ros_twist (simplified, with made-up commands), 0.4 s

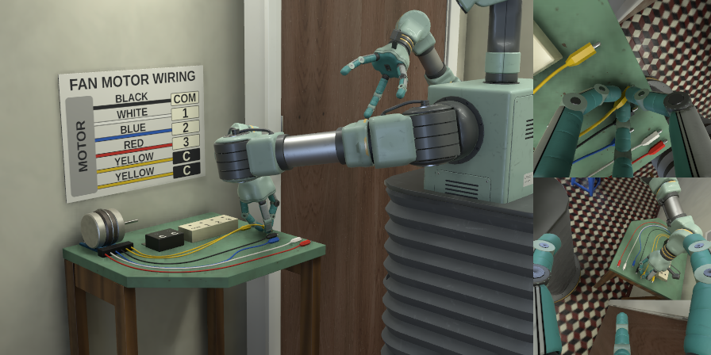R 391 -71 353, -6 77 -63, 100 4 -5, 142, tips 0 -82 147, 71 41 147, -71 41 147. L 574 105 21, 3 -32 -95, 1 -95 32, 8, tips 0 13 144, 10 -4 145, -11 -5 145. Base. Camera -656 1325 534, 69 -69 -22, -71 -71 0

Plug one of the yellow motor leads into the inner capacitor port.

right_twist: {linear: {x: 0.000, y: 0.000, z: 0.000}, angular: {x: 0.00, y: 0.00, z: 0.00}}
right_gripper: {position: 0.142}
right_thumb: {thumb_x: 0.000, thumb_y: 0.000, thumb_z: 0.000}
right_index: {index_x: 0.000, index_y: 0.000, index_z: 0.000}
right_middle: {middle_x: 0.000, middle_y: 0.000, middle_z: 0.000}
left_twist: {linear: {x: -0.001, y: -0.002, z: 0.041}, angular: {x: 0.00, y: -0.30, z: -0.15}}
left_gripper: {position: 0.000}
left_thumb: {thumb_x: 0.000, thumb_y: 0.003, thumb_z: 0.002}
left_index: {index_x: -0.003, index_y: -0.003, index_z: -0.001}
left_middle: {middle_x: 0.002, middle_y: -0.003, middle_z: -0.001}
cmd_vel: {linear: {x: 0.000, y: 0.000}, angular: {z: 0.000}}
